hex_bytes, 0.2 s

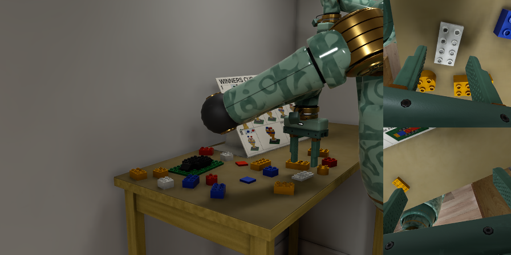R 535 0 1380, 0 100 0, 81 0 58, 110. L 307 284 934, 0 100 0, -64 0 77, 51. Base. Camera 1134, 0 19 98, 100 2 0

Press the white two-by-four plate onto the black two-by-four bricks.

8008008008008008000008067F98107F2805817888800800800
